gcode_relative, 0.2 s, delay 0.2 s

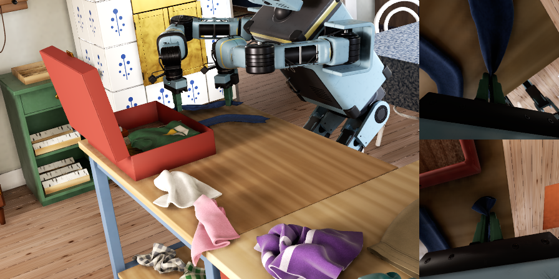R 546 -183 32, 0 -1 -100, 0 -100 1, 6. L 375 -85 33, 0 1 -100, -85 -52 0, 5. Base. Camera 1476 1839 791, -43 -82 -38, -86 50 -11

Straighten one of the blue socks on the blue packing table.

T1 G91 G1 X-1.1 Y12.7 Z10.3 A0.0 B0.0 C0.0 S4.9
T2 G91 G1 X-1.3 Y12.5 Z10.0 A0.0 B0.0 C0.0 S0.0
